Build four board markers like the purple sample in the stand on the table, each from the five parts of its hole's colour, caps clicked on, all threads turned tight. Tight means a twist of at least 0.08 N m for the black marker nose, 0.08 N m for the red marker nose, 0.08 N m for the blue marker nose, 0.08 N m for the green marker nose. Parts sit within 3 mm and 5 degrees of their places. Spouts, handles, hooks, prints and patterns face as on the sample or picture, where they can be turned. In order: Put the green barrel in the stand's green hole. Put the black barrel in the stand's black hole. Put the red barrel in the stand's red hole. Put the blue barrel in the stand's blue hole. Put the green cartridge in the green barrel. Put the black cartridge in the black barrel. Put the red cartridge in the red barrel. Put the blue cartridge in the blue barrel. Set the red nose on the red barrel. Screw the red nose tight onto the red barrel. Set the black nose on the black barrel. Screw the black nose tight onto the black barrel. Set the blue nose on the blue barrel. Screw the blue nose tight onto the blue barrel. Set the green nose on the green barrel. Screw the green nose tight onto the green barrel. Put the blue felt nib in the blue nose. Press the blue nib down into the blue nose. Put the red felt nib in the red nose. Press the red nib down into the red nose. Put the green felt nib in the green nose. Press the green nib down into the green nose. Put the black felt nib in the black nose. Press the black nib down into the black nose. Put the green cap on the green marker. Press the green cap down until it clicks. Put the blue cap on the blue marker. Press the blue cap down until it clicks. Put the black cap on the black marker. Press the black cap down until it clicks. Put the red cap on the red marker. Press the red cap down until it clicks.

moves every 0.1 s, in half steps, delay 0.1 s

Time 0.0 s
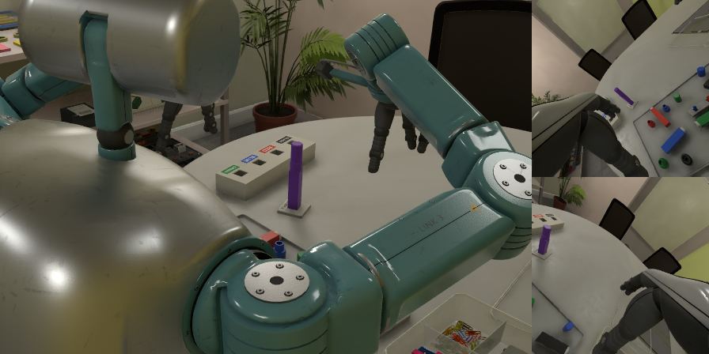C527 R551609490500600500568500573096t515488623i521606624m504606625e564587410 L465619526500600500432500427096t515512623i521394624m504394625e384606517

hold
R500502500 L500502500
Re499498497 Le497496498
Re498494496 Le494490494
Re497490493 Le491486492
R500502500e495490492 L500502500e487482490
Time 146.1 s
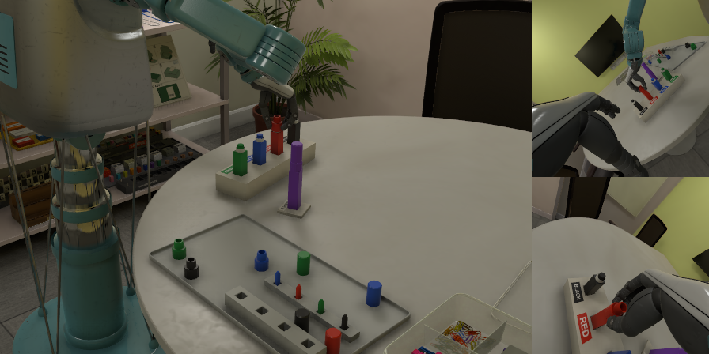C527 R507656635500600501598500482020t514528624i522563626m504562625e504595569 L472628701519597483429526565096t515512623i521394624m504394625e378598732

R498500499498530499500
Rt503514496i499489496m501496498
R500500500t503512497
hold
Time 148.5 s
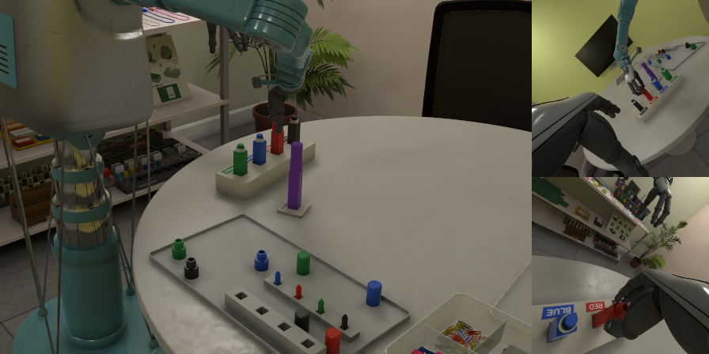C527 R507656634501600499472501596036t515521625i521572626m504572625e504572551 L472628701519597483429526565096t515512623i521394624m504394625e378598732

R497500501500426500500
R497500501499412502500
R500500500499398502500
R500500500500390500500
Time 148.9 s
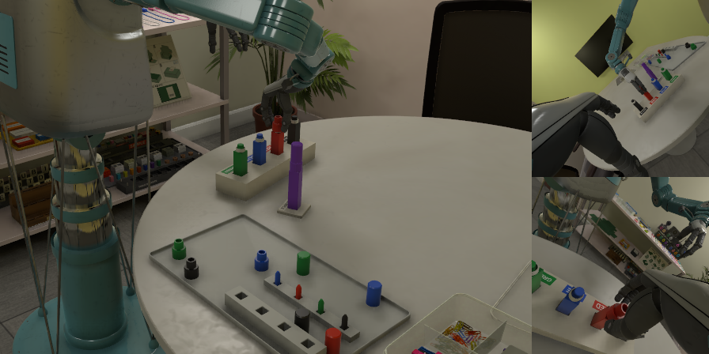C527 R507656634500600500420500561036t515521625i521572626m504572625e508577562 L472628701519597483429526565096t515512623i521394624m504394625e378598732

R500500500500388500500e517516590
R502498501500388500500
R503500499498390499500
R503502499498406499500e505500573
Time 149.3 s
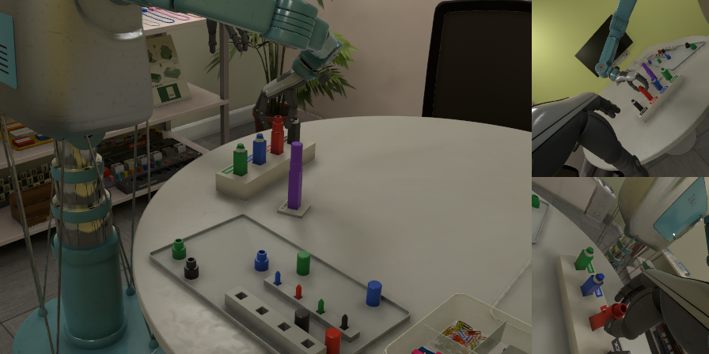C527 R507656634499600501401499484036t515521625i521572626m504572625e511580581 L472628701519597483429526565096t515512623i521394624m504394625e378598732

R503502499499428497500
R503500499499460497500
R500500500498486499500
R500500500498498499500
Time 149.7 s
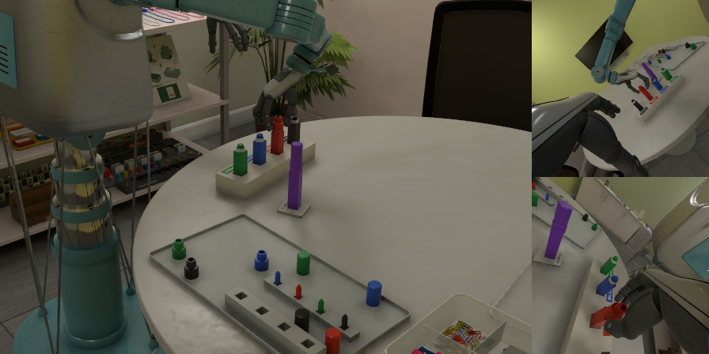C527 R507656634500600500412500452036t515521625i521572626m504572625e511580588 L472628701519597483429526565096t515512623i521394624m504394625e378598732

hold
Rt500504500i500497500m500498500
R500500500500504500500t500506500i500494500m500495500
R500500500500508500500t500506500i500494500m500495500
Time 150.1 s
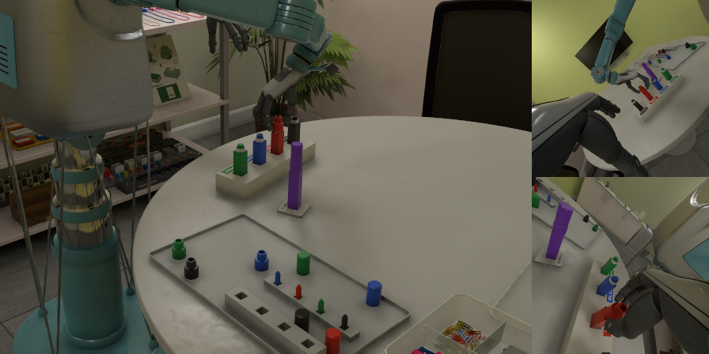C527 R507656634500600500412500452030t515524625i521569626m504570625e511580588 L472628701519597483429526565096t515512623i521394624m504394625e378598732

R501502498500520500500t500505500i500494500m500495500
R500502500500534500500t500505500i500494500m500495500
R499500497500556500500t500500499i500499500m500495500
R498500499500578500500m500495500
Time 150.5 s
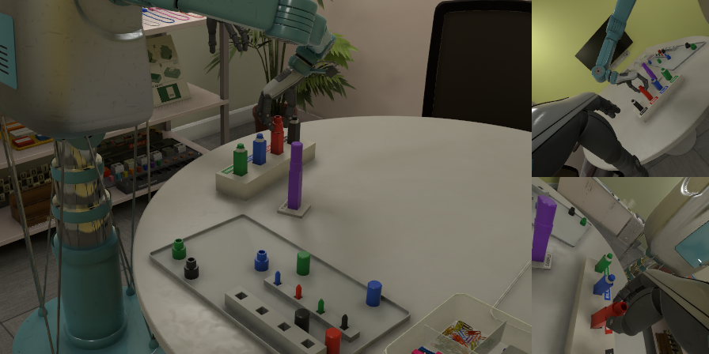C527 R507656634500600500403500476023t514527625i521565626m504564625e511580583 L472628701519597483429526565096t515512623i521394624m504394625e378598732

R498502499500594500500m500497500e494490426
R500500500501602498500t501510498i500492498m500499499
R500500500501606498500t502517496i500488497m500498498
R498500499502606501500t503522494i499486495m500495497
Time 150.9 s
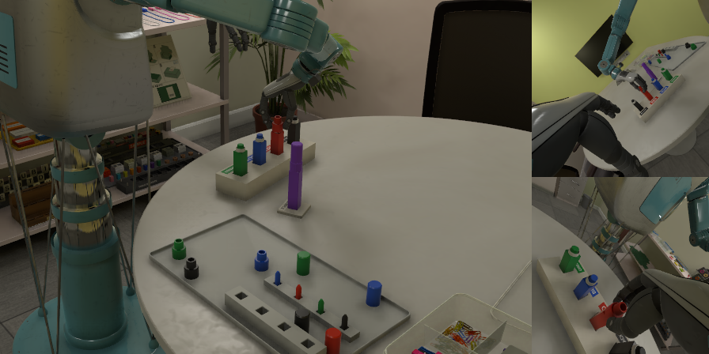C527 R507656634501600499417501555020t514528624i522564626m504562625e509578566 L472628701519597483429526565096t515512623i521394624m504394625e378598732

R498500499502604501500t503520495
R500500500501600498500i499486495e480472434
R500500500503586499500t504519495
R499500502503568499500
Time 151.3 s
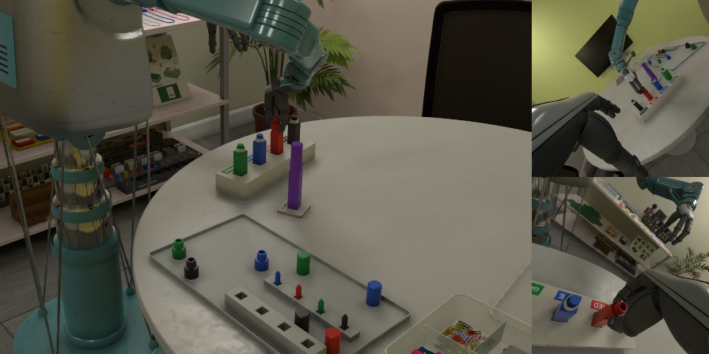C527 R507656634501600499464501593019t513529624i522564625m503562624e505573552 L472628701519597483429526565096t515512623i521394624m504394625e378598732

R497500501502558501500
R497500501502556501500
R497500501500554500500
R499500502500554500500
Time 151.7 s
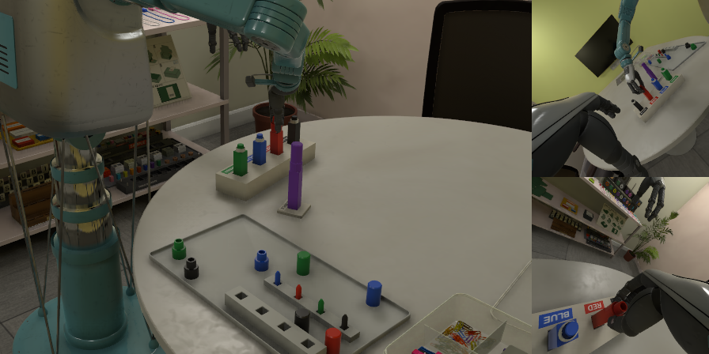C527 R507656634500600499504501600019t513529624i522564626m503562624e503572548 L472628701519597483429526565096t515512623i521394624m504394625e378598732

R502500501500556500500
R502500501500558500500
R502502501500572500500
R501500503503588499500t505519494i498485495
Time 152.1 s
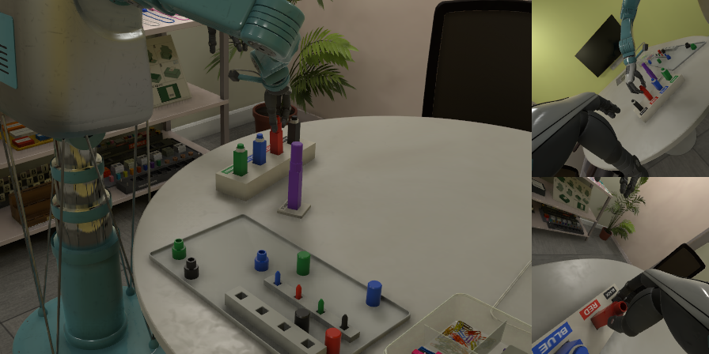C527 R507656634500600499555501584019t513529624i522564625m503561624e502576548 L472628701519597483429526565096t515512623i521394624m504394625e378598732

R501500503503600499500
R503500502501606498500
R503500502500608500500e513562578
R502500501500608500500
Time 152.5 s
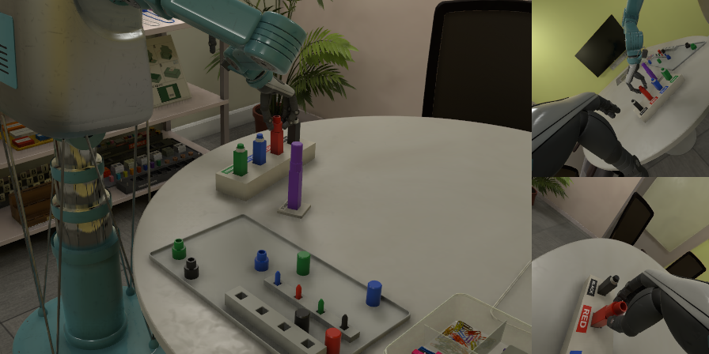C527 R507656635500600501595500531019t514529624i521564626m503561624e504587559 L472628701519597483429526565096t515512623i521394624m504394625e378598732

R502500501498596499500
R500500500498576499500
R498500499498548499500e499522544
R498500499497520501500
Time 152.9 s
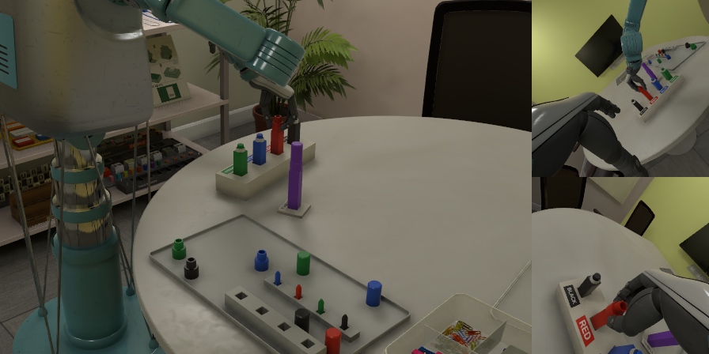C527 R507656635501600501597500476019t514529624i521564626m503561624e504596572 L472628701519597483429526565096t515512623i521394624m504394625e378598732

hold
hold
R502500501500496500500t502512496i500490497m501498499
R502500501500492500500t501503500i500498500m500499500
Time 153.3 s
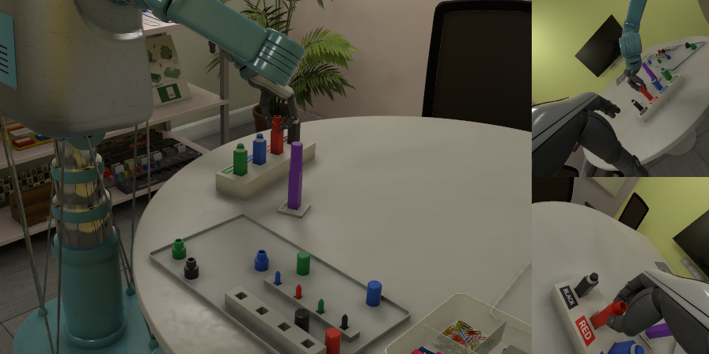C527 R507656635500600500597500475020t515528624i521564626m504561624e504596573 L472628701519597483429526565096t515512623i521394624m504394625e378598732

R500500500500484500500t500499500i500501500m500501500
R499500502500476500500t500499500i499501500m500502500
R498500499500456500500t500499500i500502500m500502500
R498500499500434500500t500498500i500502500m500503500
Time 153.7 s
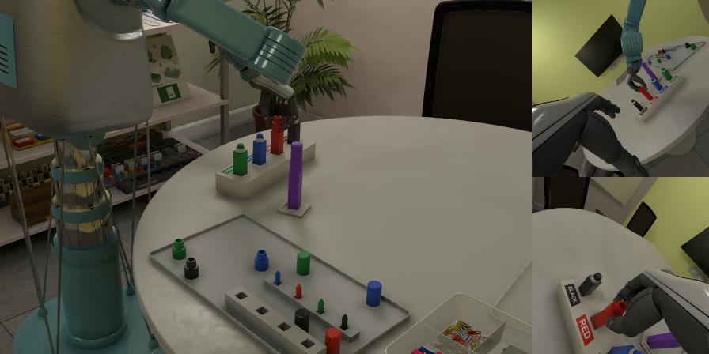C527 R507656635500600500600500501025t515526625i521567626m504564625e504593568 L472628701519597483429526565096t515512623i521394624m504394625e378598732

R498500499500412500500t500494500i500506499m500507500
R500500500500398500500m500507500
R498500499500392500500t500497500i500503500
R498500499501392503500m500503501
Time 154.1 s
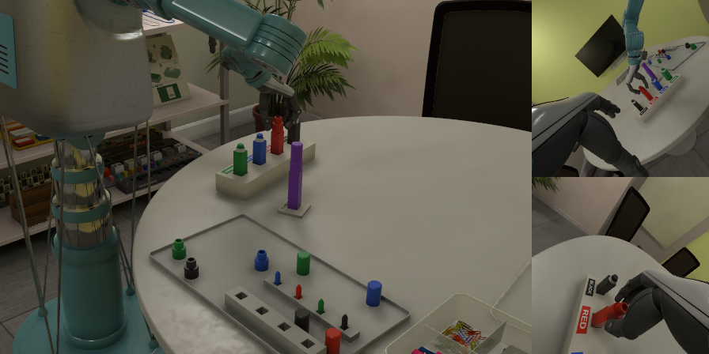C527 R507656635501600499579500561035t515521625i521572625m504571625e503582553 L472628701519597483429526565096t515512623i521394624m504394625e378598732

R499500497501406503500e492448460
R501498498502420501500
R500500500502428501500
R500500500502436501500
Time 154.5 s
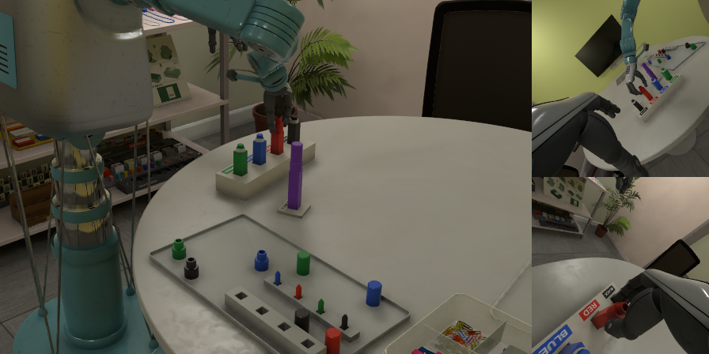C527 R506656634500600499528501596036t514521625i521572626m504572626e502574547 L472628701519597483429526565096t515512623i521394624m504394625e378598732

R503498499500444500500m501500500
R503500499500446500500
R500502500500446500500
R500500500500442500500
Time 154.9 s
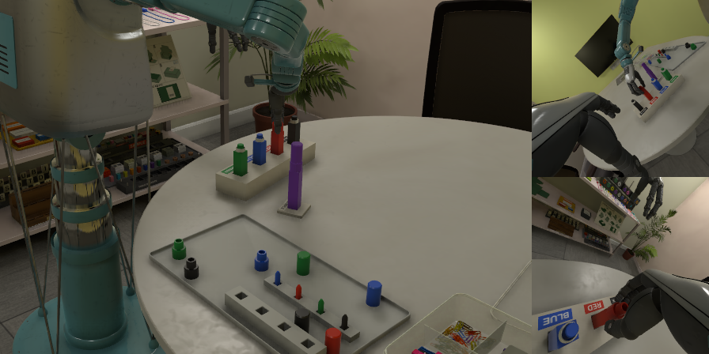C527 R507656634500600500488500599036t514521625i521572626m504572626e503572549 L472628701519597483429526565096t515512623i521394624m504394625e378598732

R497500501500436500500
R497498501500432500500
R497500501499422502500
R500500500500406500500e523516566
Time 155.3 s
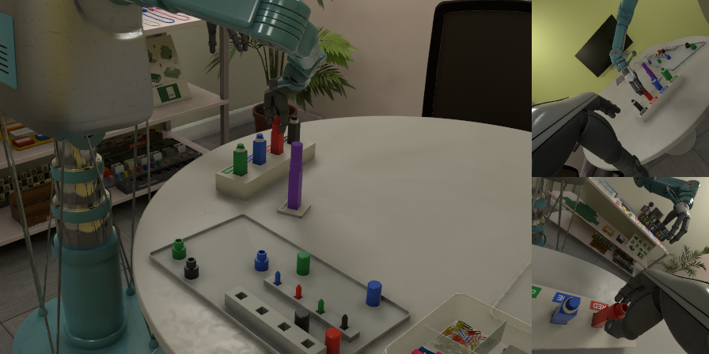C527 R507656634500600499441501581036t514521625i521572626m504572626e506575556 L472628701519597483429526565096t515512623i521394624m504394625e378598732

R500500500500394500500
R502498501500390500500
R502500501500390500500
R503500499498390499500e511508593
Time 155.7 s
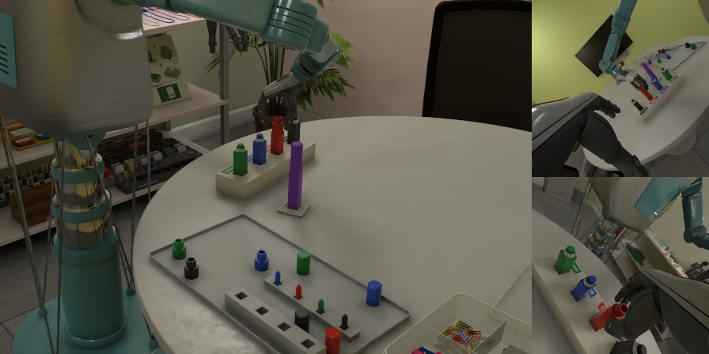C527 R507656634500600501401500515036t515521625i521572626m504572626e511579574 L472628701519597483429526565096t515512623i521394624m504394625e378598732

R503500499498402499500
R502500501498420499500
R500502500499448497500
R501502498499476497500
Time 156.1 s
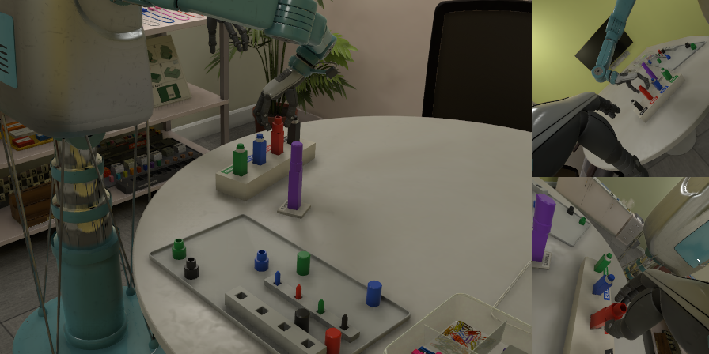C527 R507656634500600500410500457036t514521625i521572626m504572626e511580587 L472628701519597483429526565096t515512623i521394624m504394625e378598732

hold
hold
hold
R500500500500504500500t501507500i500494500m500494500
R500500500500510500500t501511500
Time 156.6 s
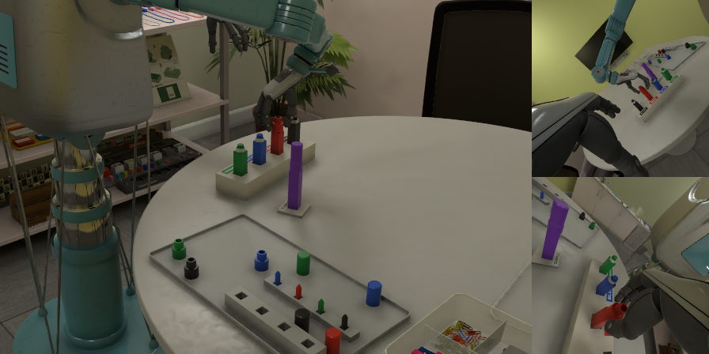C527 R507656634500600500410500456036t515521625i521572626m504572626e511580587 L472628701519597483429526565096t515512623i521394624m504394625e378598732

R500500500500522500500t500506500i500493500m500494500
R500500500500536500500t500500499i500494500m500494500
R500500500500558500500t501505498i500495498m500498499e501494461
R500500500500576500500t502517495i500490497m500496498
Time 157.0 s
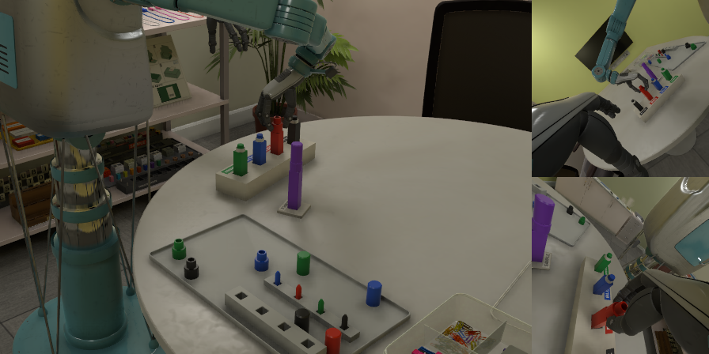C527 R507656634500600500403500475023t514526625i521565626m505564626e511579582 L472628701519597483429526565096t515512623i521394624m504394625e378598732

R500500500500574500500t504527491i499487495m500495497
R498500499502564501500i499485495m500494497
R498500499502558501500
R500500500500554500500t503522493e493488454
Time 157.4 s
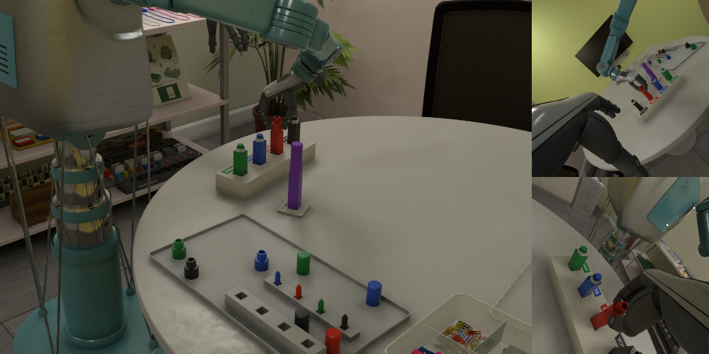C527 R507656634500600500404500527020t515530624i521565625m504564625e510579570 L472628701519597483429526565096t515512623i521394624m504394625e378598732

R500500500500552500500t503521493i499485495
R500500500501554498500
R500500500501554498500t503520494i499486496
R500500500502554501500t503519494i499487496m500495498
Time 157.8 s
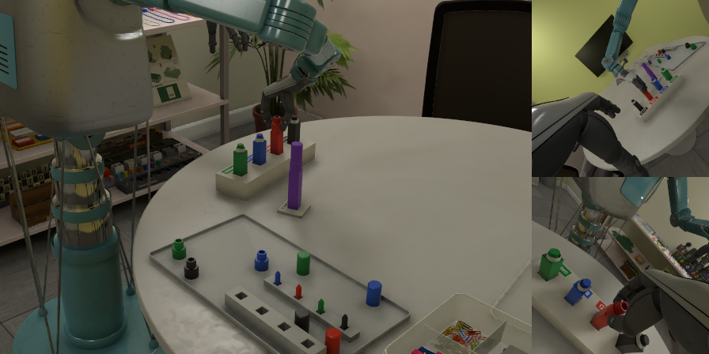C527 R507656634501600499422501562020t515530624i521565625m504564625e508576561 L472628701519597483429526565096t515512623i521394624m504394625e378598732

R499500502502554501500
R499500502500554500500t503518494
R498500499500552500500
R498500499500552500500
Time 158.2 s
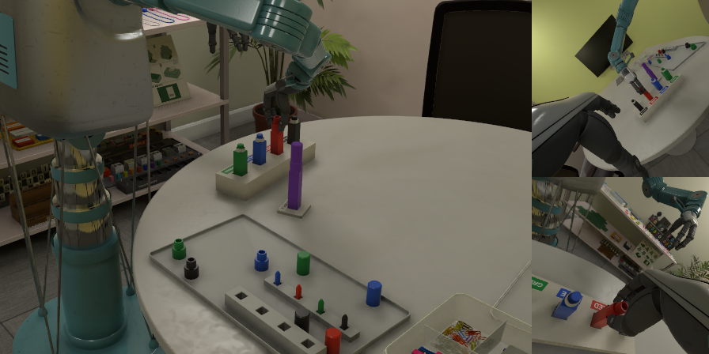C527 R507656635500600500452501588020t515530624i521565626m504564625e505574553 L472628701519597483429526565096t515512623i521394624m504394625e378598732

R500500500500554500500e492482479
R500500500500556500500
R498500499500554500500
R498500499500554500500
